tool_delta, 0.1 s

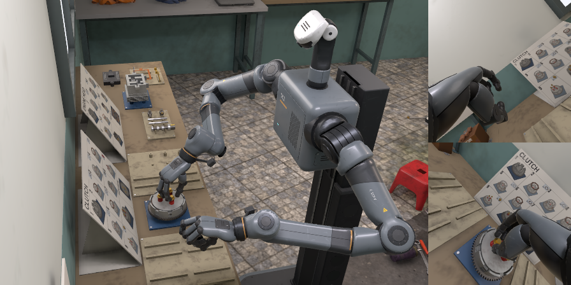R -102 1058 1257, -3 100 -2, -86 -4 -50, 17, tips 17 30 123, 25 62 125, 6 65 125, -13 42 59. L -35 956 937, -66 75 -4, 75 66 5, 13, tips 17 -26 108, 26 -67 110, 6 -44 75, -13 -40 67. Base. Camera 1154, 2 55 83, 100 -4 0

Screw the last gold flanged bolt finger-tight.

R500499499499503448504t500498500i501503500m500500499r500498506 L500500500t500500500i500500500m500500500r500500499 B500500500
